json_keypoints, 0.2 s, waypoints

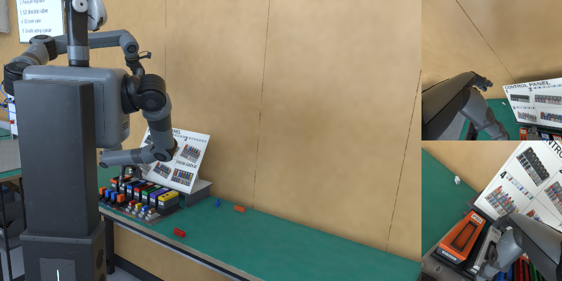R 548 -11 82, 1 -2 -100, 83 -56 2, 96, tips 16 -11 122, 29 102 124, 6 102 125, -14 43 57. L 601 -52 552, 0 0 -100, -100 0 0, 96, tips 17 13 122, 29 -106 123, 6 -107 125, -18 -107 121. Base. Camera -993 -453 694, 97 2 -24, 4 -100 4
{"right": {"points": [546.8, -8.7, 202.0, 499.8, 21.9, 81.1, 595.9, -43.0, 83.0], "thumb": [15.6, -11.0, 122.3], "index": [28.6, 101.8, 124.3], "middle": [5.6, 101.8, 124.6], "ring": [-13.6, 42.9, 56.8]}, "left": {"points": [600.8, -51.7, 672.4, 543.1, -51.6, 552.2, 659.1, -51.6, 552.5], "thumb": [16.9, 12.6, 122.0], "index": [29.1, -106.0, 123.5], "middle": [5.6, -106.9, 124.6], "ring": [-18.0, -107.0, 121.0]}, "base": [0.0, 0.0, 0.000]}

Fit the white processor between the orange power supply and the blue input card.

{"right": {"points": [547.4, -10.3, 205.9, 505.3, 15.1, 85.3, 589.5, -40.8, 86.5], "thumb": [17.6, 31.6, 125.3], "index": [26.8, 80.2, 127.4], "middle": [5.6, 83.4, 124.7], "ring": [-13.5, 43.0, 56.8]}, "left": {"points": [605.1, -51.6, 671.0, 547.1, -51.6, 551.0, 663.1, -51.6, 550.9]}, "base": [0.0, 0.0, 0.001]}
